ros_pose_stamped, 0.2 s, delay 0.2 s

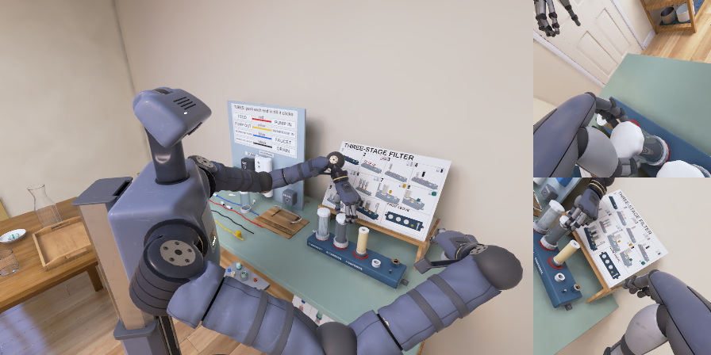R 697 -141 260, 29 31 -91, 22 90 38, 96, tips 15 -12 123, 21 106 124, 4 106 125, -13 107 122, -28 104 102. L 591 224 171, 0 1 -100, -23 97 1, 47, tips 16 -15 124, 24 -77 125, 6 -77 125, -9 -41 57, -21 -41 52. Base. Camera 213 -602 742, 9 91 -41, 99 -12 -3
right_pose: {position: {x: 0.6970, y: -0.1407, z: 0.2602}, orientation: {x: 0.139, y: 0.967, z: 0.176, w: 0.124}}
right_gripper: {position: 0.0960}
right_thumb: {thumb_x: 0.0150, thumb_y: -0.0120, thumb_z: 0.1231}
right_index: {index_x: 0.0211, index_y: 0.1057, index_z: 0.1242}
right_middle: {middle_x: 0.0040, middle_y: 0.1063, middle_z: 0.1253}
right_ring: {ring_x: -0.0125, ring_y: 0.1067, ring_z: 0.1216}
right_little: {little_x: -0.0281, little_y: 0.1044, little_z: 0.1022}
left_pose: {position: {x: 0.5912, y: 0.2242, z: 0.1712}, orientation: {x: -0.114, y: 0.993, z: 0.003, w: 0.000}}
left_gripper: {position: 0.0469}
left_thumb: {thumb_x: 0.0163, thumb_y: -0.0148, thumb_z: 0.1243}
left_index: {index_x: 0.0240, index_y: -0.0766, index_z: 0.1252}
left_middle: {middle_x: 0.0062, middle_y: -0.0769, middle_z: 0.1253}
left_ring: {ring_x: -0.0094, ring_y: -0.0407, ring_z: 0.0571}
left_little: {little_x: -0.0213, little_y: -0.0406, little_z: 0.0517}
base: {forward: 0.0000, left: 0.0000, turn_left: 0.000}

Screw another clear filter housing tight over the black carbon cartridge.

right_pose: {position: {x: 0.6975, y: -0.1407, z: 0.2598}, orientation: {x: 0.139, y: 0.967, z: 0.176, w: 0.124}}
left_pose: {position: {x: 0.5929, y: 0.2241, z: 0.1710}, orientation: {x: 0.122, y: 0.992, z: 0.002, w: 0.002}}
left_gripper: {position: 0.0450}
left_thumb: {thumb_x: 0.0166, thumb_y: -0.0141, thumb_z: 0.1246}
left_index: {index_x: 0.0239, index_y: -0.0778, index_z: 0.1257}
left_middle: {middle_x: 0.0062, middle_y: -0.0780, middle_z: 0.1254}
left_ring: {ring_x: -0.0096, ring_y: -0.0408, ring_z: 0.0578}
left_little: {little_x: -0.0214, little_y: -0.0411, little_z: 0.0523}
base: {forward: -0.0001, left: 0.0001, turn_left: 0.000}
